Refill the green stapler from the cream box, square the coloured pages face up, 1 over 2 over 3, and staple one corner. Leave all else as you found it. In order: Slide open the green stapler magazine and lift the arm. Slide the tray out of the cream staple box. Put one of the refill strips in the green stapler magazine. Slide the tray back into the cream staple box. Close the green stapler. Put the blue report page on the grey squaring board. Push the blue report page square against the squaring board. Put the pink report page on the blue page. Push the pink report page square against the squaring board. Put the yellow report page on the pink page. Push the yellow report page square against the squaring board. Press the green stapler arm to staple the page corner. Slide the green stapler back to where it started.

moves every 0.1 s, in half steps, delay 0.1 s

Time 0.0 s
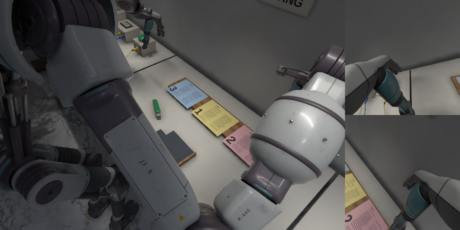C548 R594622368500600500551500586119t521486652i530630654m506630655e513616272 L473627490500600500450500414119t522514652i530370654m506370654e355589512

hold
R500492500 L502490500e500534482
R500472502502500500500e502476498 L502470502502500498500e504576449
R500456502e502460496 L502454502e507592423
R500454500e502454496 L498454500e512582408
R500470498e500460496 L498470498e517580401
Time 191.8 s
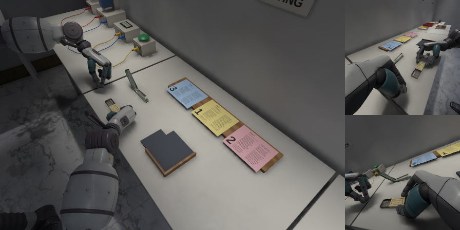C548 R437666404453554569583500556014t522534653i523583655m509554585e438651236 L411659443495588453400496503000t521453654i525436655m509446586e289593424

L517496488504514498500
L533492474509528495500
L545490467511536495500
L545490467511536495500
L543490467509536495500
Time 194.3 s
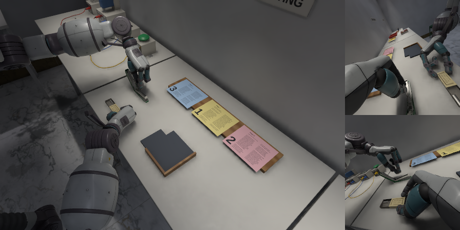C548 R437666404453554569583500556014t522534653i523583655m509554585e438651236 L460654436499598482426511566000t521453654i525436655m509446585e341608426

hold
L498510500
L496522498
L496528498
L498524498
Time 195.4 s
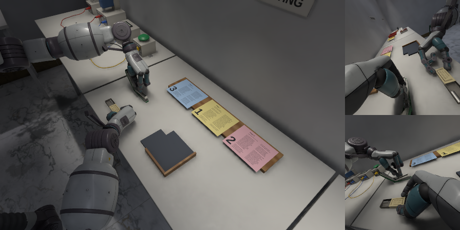C548 R437666404453554569583500556014t522534653i523583655m509554585e438651236 L459660435499598482426511566000t521453654i525436655m509446585e340610425

L500506500
L500508500
L500506500
L500506500
L500506500
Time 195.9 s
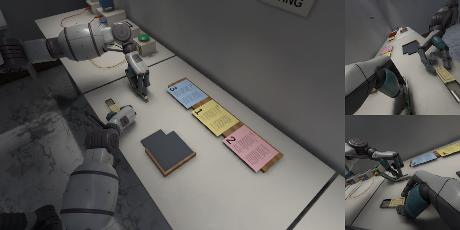C548 R437666404453554569583500556014t522534653i523583655m509554585e438651236 L459661435499598482426511566000t521453654i525436655m509446585e340610424

L500506500
L500500500
hold
hold
hold
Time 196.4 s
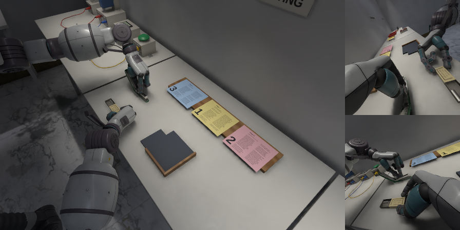C548 R437666404453554569583500556014t522534653i523583655m509554585e438651236 L459661435499598482426511566000t521453654i525436655m509446585e340610424

hold
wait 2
L498498498
L498498496
L496500496
R500500500 L496502496498500502500
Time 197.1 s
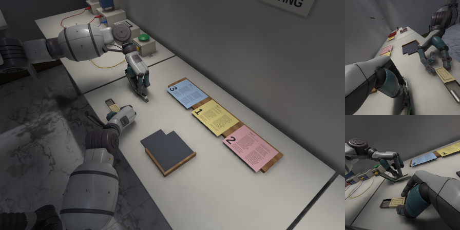C548 R437666404453554569583500556014t522534653i523583655m509554585e438651236 L459661435499598482426511566000t521453654i525436655m509446585e340610424

L498502500493500507500
L502504504488502515500
L509504505482504522500
L511504507479504527500
L511504507475504529500t501495498m500500499
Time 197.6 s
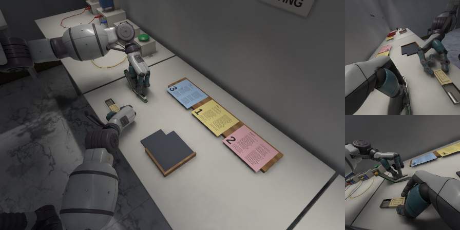C548 R437666404453555569583500556014t522534653i523583655m509554585e438651237 L458662435487595472426509566000t521453654i525436655m509446585e351609425

L509504507477504529500t501494498i501506498m500500498
L509504505481504526500t501493498i501507498m500499497
L506502503488502515500t501492498m500499497
Li501508497m500499497
Lt501493498i501507498m500500497
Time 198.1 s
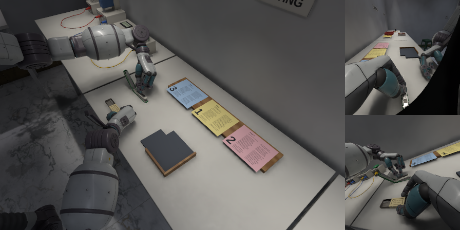C548 R437666404453554569583501556014t522534653i523583655m509554585e438651236 L460662436468585457426506567000t521453653i525435655m509445582e366606424

Lt501495499i501505499m500500499
L500500502t501496499m500501502
Lm500501504
hold
Lt500497499i499500500m500500504
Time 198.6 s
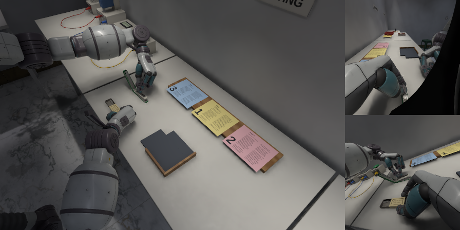C548 R437666404453554569583500556014t522534653i523583655m509554585e438651236 L460662436468585457426506567000t521453654i526437655m509446583e366605424

Lt500500499i499495500m500500506
Lt500503499i499491500m500500507
Lt500503500i499491500m500500506
hold
Li499497500
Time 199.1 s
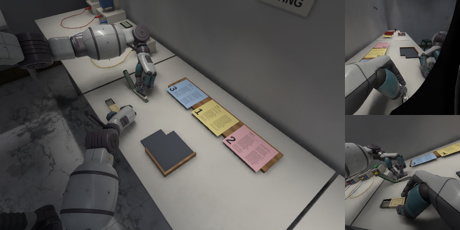C548 R437666404453554569583500556014t522534653i523583655m509554585e438651236 L460662436468585458426506567000t521456653i524429655m509446592e366605424

hold
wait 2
L500494500
L500486500502500500500
L500482500506496497500
L500482502511490495500
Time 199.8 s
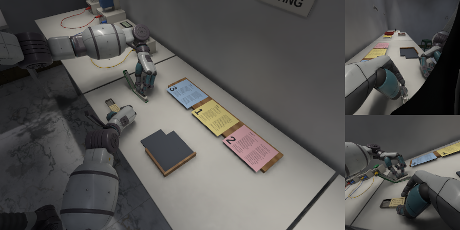C548 R437666404453554569583500556014t522534653i523583655m509554585e438651236 L460660436469585458426505567000t521456653i524427655m509446593e364605425

L498482502517484492500
L500480502521480490500
L500478504523478489500
L502478504523478489500
L502480502525478487500e433496510
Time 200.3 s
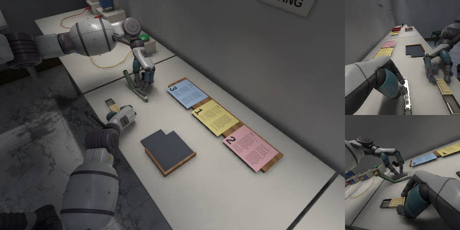C548 R437666404453554569583500556014t522534653i523583655m509554585e438651236 L460655437481594471416500555000t521456653i524427655m509446593e348606427

L502482500523480487500
L498488500513488492500
hold
hold
L502502502
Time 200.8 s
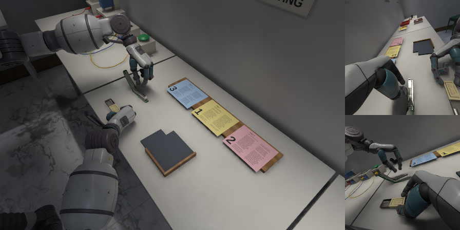C548 R437666404453554569583500556014t522534653i523583655m509554585e438651236 L461652438490598481411499545000t521456653i524427655m509446593e340606428

hold
hold
L470502487496514502500t500497500i500502500
L441504474493528507500t500494500i500505500
L426506470493534507500t500494500i501505500
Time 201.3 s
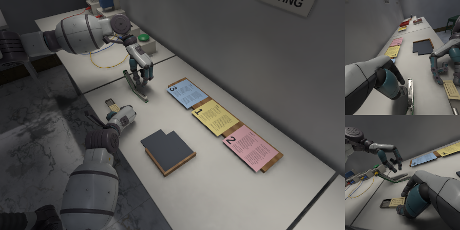C548 R437666404453554569583501556014t522534653i523583655m509554585e438651236 L457653436487597481414499551000t521455653i524428655m509446593e338605428

L426506472491534509500t500495500i501506500
L423512480489528511500t500497499i500504499
L419516493487520513500t501492498i501508498m500500497
L414522506488512515500t501493498m500501496
L413524514486504516500t501495499i501505499m500500496
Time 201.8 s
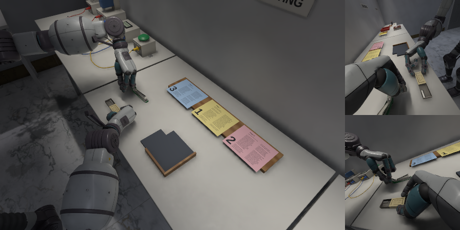C548 R437666404453554569583501556014t522534653i523583655m509554585e438651236 L437655431474594477428497570000t521450653i525434655m509446591e329604429

L415528516488500515500t500496499i500504499m500500496
L427530512490500515500t500496499
L454532499t500497499i500503499m500500501
L483532488496502504500t500498499i500502499m500500503e492504497
L504522479t500498499i500501500m500500504
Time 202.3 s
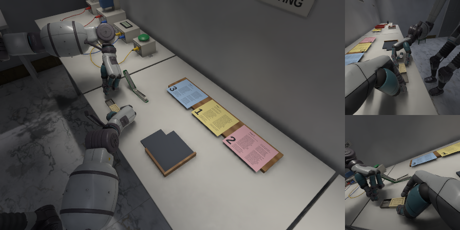C548 R437666404453555569583500556014t522534653i523583655m509554585e438651236 L419663432465588470429496571000t521451654i525435655m509446588e321604428

L513510476t500498499i500499500m500500503
L519502474m500500503
L521502471t500497499
L523502471
L521500471
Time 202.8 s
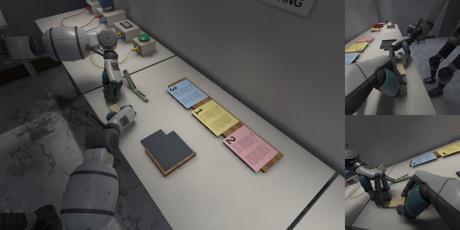C548 R437666404453554569583500556014t522534653i523583655m509554585e438651236 L423665426464588469430496571000t521453654i525437655m509446592e324606427

L517500476
L516500480
L512500483
L511500487t500497499
L509500489
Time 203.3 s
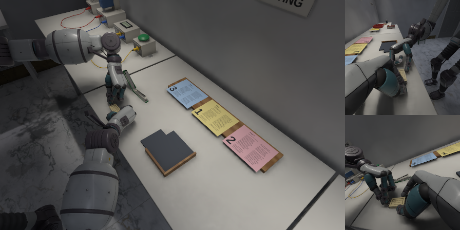C548 R437666404453554569583500556014t522534653i523583655m509554585e438651236 L427665420464588470430496571000t521453654i525437655m509446592e326608426

L509500491
L505500493i500497501
hold
hold
Rt499503500 Lt500495498i500499500m500500499
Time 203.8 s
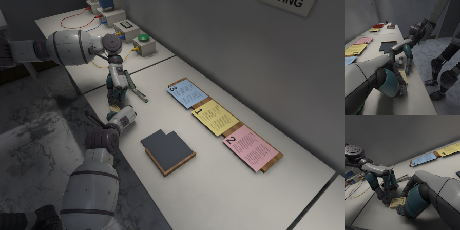C548 R437666404453554569583500556014t522534653i523583655m509554585e438651236 L428665419464588470430496571000t521453654i526437655m509446592e327608426

Rt499504500i501495499m500501499 Lt500494498m500500498
Rt500505500 Lt500496499i500499500m500500497
Rt500506499i501494498m500501498 Li500497501m500500498
Rm500500498 Lt500496499m499500500
Rm500500498 Lt500497499i500496501m500500501
